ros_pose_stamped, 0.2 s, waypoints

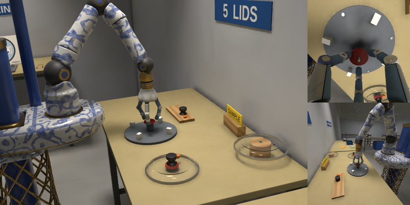R 432 5 77, 0 0 -100, 61 -80 0, 51, tips 0 -29 146, 31 17 149, -31 18 149. Base. Camera 77 -1407 667, 25 91 -33, 96 -28 -7
pose: {position: {x: 0.4324, y: 0.0048, z: 0.0767}, orientation: {x: 0.948, y: 0.319, z: -0.001, w: 0.001}}
gripper: {position: 0.0508}
thumb: {thumb_x: 0.0000, thumb_y: -0.0293, thumb_z: 0.1461}
index: {index_x: 0.0305, index_y: 0.0171, index_z: 0.1490}
middle: {middle_x: -0.0312, middle_y: 0.0179, middle_z: 0.1489}
base: {forward: 0.0000, left: 0.0000, turn_left: 0.000}

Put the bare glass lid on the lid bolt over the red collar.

pose: {position: {x: 0.4324, y: 0.0049, z: 0.0766}, orientation: {x: 0.948, y: 0.319, z: -0.001, w: 0.001}}
gripper: {position: 0.0656}
thumb: {thumb_x: 0.0000, thumb_y: -0.0361, thumb_z: 0.1469}
index: {index_x: 0.0376, index_y: 0.0222, index_z: 0.1500}
middle: {middle_x: -0.0383, middle_y: 0.0220, middle_z: 0.1499}
base: {forward: -0.0002, left: -0.0001, turn_left: 0.000}
